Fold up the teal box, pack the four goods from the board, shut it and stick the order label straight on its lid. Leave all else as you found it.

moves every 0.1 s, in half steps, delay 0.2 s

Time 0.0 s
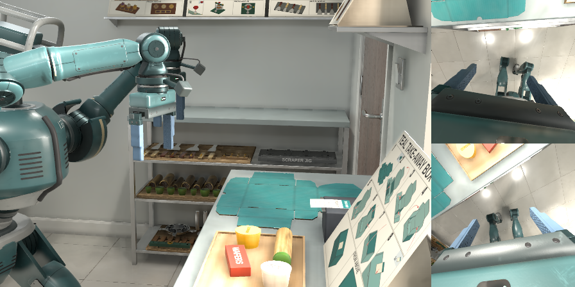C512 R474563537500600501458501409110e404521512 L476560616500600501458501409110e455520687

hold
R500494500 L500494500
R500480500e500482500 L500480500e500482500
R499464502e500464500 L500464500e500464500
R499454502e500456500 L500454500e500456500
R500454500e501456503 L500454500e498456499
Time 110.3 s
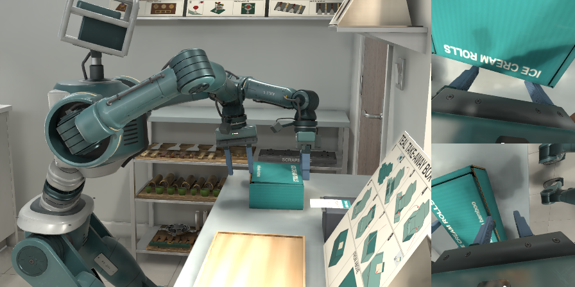C512 R524599628513599498402513511048e493521560 L569603633499599483510517598099e509542688

R493492501
R488474494499500497485
R499452457499500488500e468464461
R518440417497500479500 L500494500500500500460
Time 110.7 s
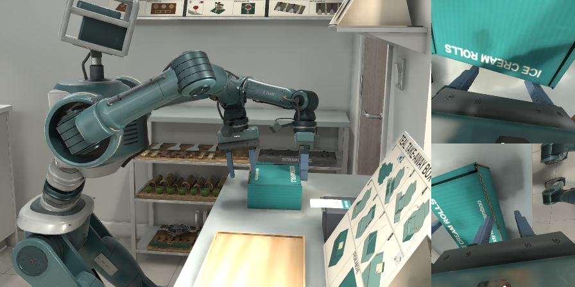C512 R525599628514599498402514511048e493522560 L568603633499599483511517598100e509542688

R531442395497504471500 L502472492504500500460
R540454390494506468500 L502446483508500497460
R547472389491512464500 L498434481512500495460
R554488389488518458500e457494447 L490436484512500495460
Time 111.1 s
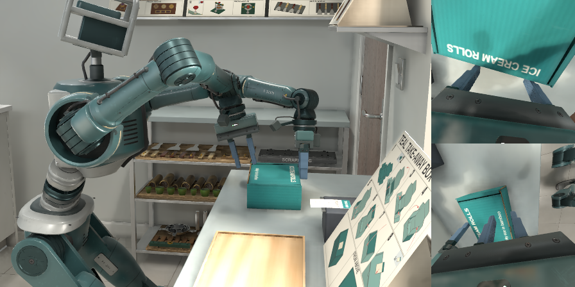C512 R528587612528596497405528512033e484514547 L568600632498599484511516598090e509541686

R559498389487520455500 L471450487512500495460
R560500391488518458500e480530447 L449464490512500495460
R557500397489518461500e490554441 L438476493511500496460
R553502404490518461500e493560447 L439484496511500496460e480452521
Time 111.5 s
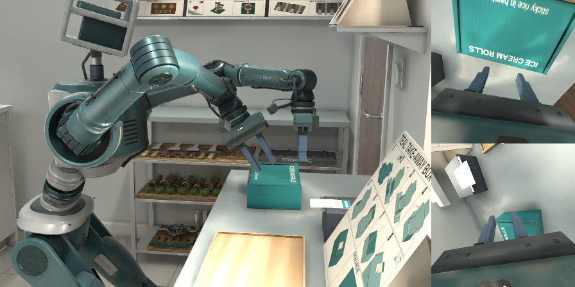C512 R540584587555582485420557518033e474514533 L565587629502600493511507599054e506533682

R543502419490514466500e493558456 L462492499505500498464
R534500437493512474500e494546468
R520500465496506487500e497524485
L500502500
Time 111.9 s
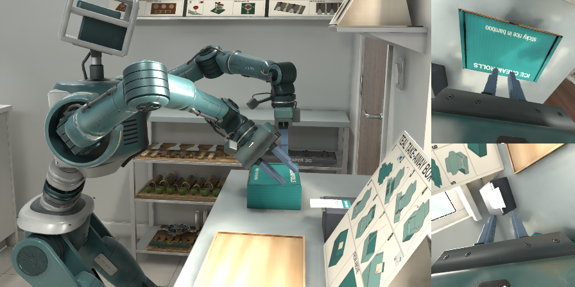C512 R551584566573563472441578522033e472526522 L553583628506600499511500599018e503523686

R500500500498500499500
hold
R503504499497500496496
R509524496489502477500
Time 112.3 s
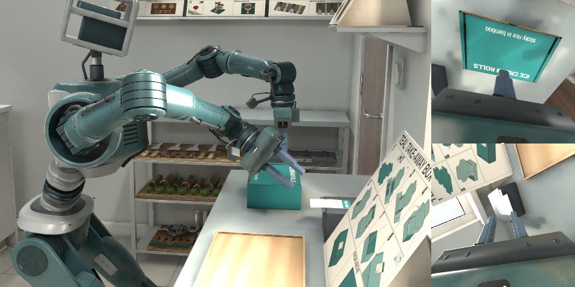C512 R554584562575558468447582522033e472529520 L553583628505600499511500599000e503524686

R516542495482502460500
R522540493486500461500
R523532494489498472500e533522523
R525526490492498480500e535476549
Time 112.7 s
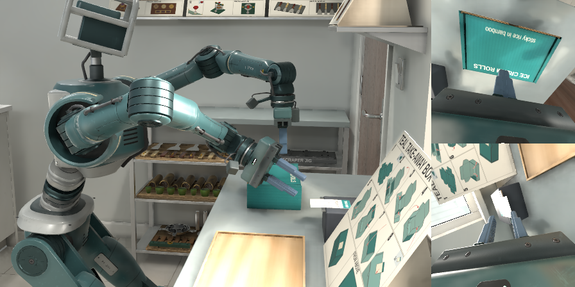C512 R556589561583542464461591516033e476534521 L553583628505600499511500599000e503524686

R531516487495500488500e528468546
R532508485497500496471e513486522
R519506489e504498506
hold
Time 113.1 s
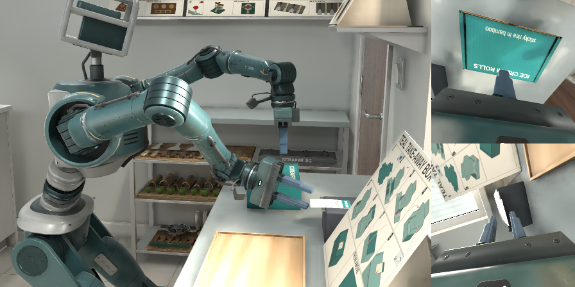C512 R562595559589526462476597510029e483533529 L553583628505600499511500599000e503524686

hold
hold
hold
hold
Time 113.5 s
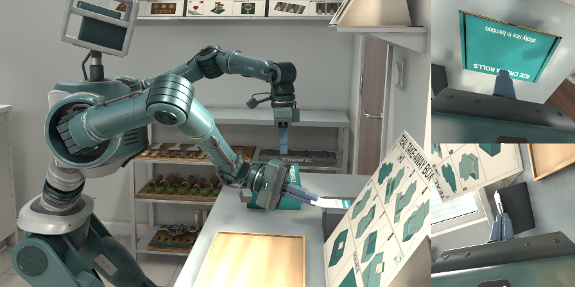C512 R564595557589526462476597510001e483533530 L553583628505600499511500599000e503524686

hold
hold
R499496502
R496472503e485500481
R489446508e472504466
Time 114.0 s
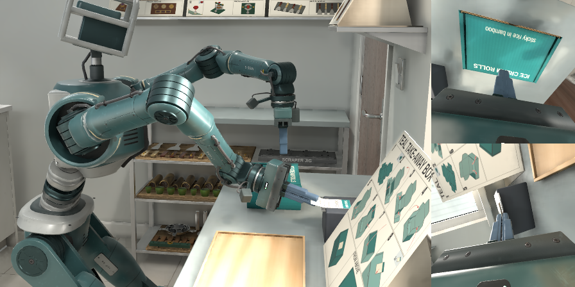C512 R564596557589526462476597509000e483532530 L553583628505600499511500599000e503524686

R474444538501500498500e488502487
R460456578499500497500
R453474606498500495500
R449490618498498495500e557486587
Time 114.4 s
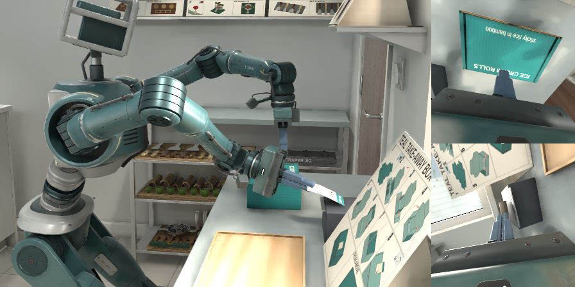C512 R561586561589526462476597510000e480533526 L553583627505600499511500599000e503524686

R450502620497498496500e559490604
R454504622498498495500e553490621
R461510626e540476646
R467512627500500496500e521462666
